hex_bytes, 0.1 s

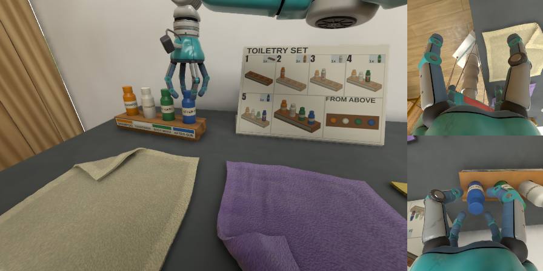R -42 80 407, -2 100 -2, -42 1 91, 57, tips 0 -35 123, 35 0 123, 0 35 123, -35 0 124. L -290 30 29, 0 100 -1, -37 1 93, 126, tips 0 73 123, 73 0 123, 0 -73 123, -73 0 123. Base. Head -25 28. Camera 208, 0 46 89, 100 0 0

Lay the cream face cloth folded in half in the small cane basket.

85474177F7FD7FE87287380080080080080080080080080080080080079B8F28557FF8018B3000800800800800800800800800800800800800800800800800800
